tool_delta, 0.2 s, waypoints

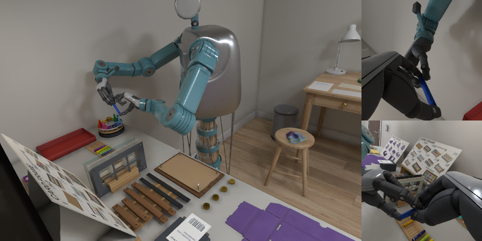R -378 432 1094, 44 85 -29, -18 -23 -96, 5, tips 15 36 125, 24 57 126, 7 56 126. L -356 456 1083, -88 47 5, 44 85 -29, 44, tips 15 -6 125, 16 -86 126, 7 -45 63. Base. Camera 1496, -3 46 89, 100 8 0

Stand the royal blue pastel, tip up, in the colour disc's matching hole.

R500500500500500500496t501507497i500498499m499497497 L500500500500500500486t501487500i501512500m500500500 B500501500
